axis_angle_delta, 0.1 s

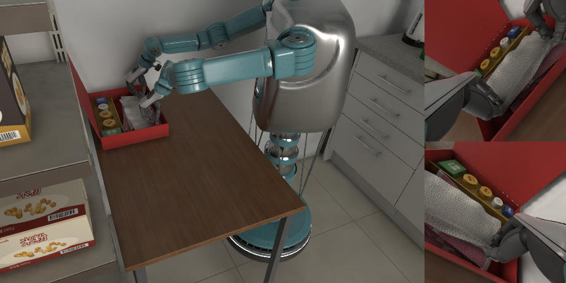R 644 -89 51, -13 -5 -99, 93 34 -13, 3, tips 14 32 125, 20 49 125, 4 50 125. L 538 81 53, -12 -5 -99, -93 -35 13, 1, tips 14 -34 125, 20 -49 125, 5 -50 125. Base. Camera 222 1132 827, 6 -77 -63, -99 -11 4

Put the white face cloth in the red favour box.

right position: -0.6 -0.4 -0.4; rotation: -0.34 0.93 0.13 2.1; gripper: 0.0; thumb: 0.3 2.4 -0.8; index: -0.1 -1.5 -0.7; middle: 0.0 -0.6 -0.3
left position: -0.5 -0.3 -0.4; rotation: -0.41 0.90 -0.13 2.3; gripper: 0.0; thumb: 0.2 -2.3 -0.9; index: 0.0 1.4 -0.6; middle: 0.0 0.7 -0.4
base: 0.0 0.0 0.0
